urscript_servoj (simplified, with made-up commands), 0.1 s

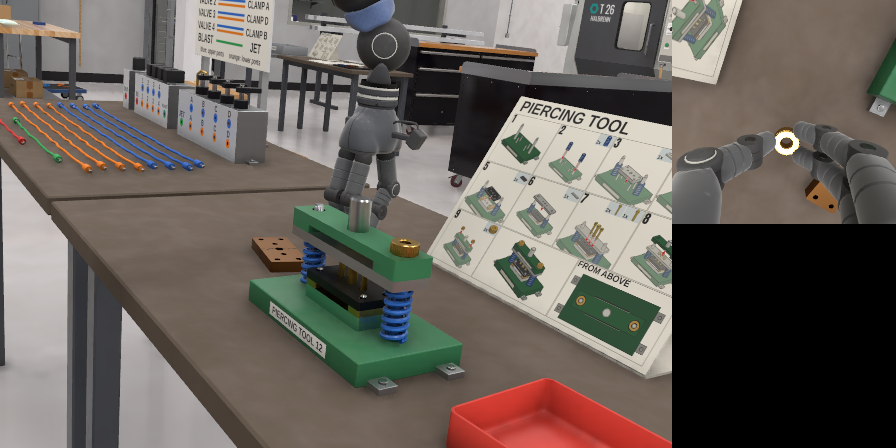R joints 112 9 -128 74 -62 30 -52, 927 -25 63, 0 1 -100, -89 -45 -1, 18, tips 0 -20 176, 15 19 177, -15 20 178. Torso joints 673. Base. Camera 427 -1002 360, 41 87 -27, 91 -40 10
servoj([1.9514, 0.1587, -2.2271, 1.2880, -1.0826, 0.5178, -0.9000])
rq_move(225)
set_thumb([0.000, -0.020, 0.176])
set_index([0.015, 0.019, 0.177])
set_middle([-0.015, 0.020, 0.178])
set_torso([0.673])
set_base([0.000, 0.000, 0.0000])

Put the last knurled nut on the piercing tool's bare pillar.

servoj([2.0585, 0.2034, -2.2914, 1.4116, -1.0216, 0.5653, -1.2648])
rq_move(250)
set_thumb([0.000, -0.014, 0.174])
set_index([0.015, 0.015, 0.176])
set_middle([-0.015, 0.015, 0.176])
set_torso([0.672])
set_base([0.000, 0.000, 0.0005])
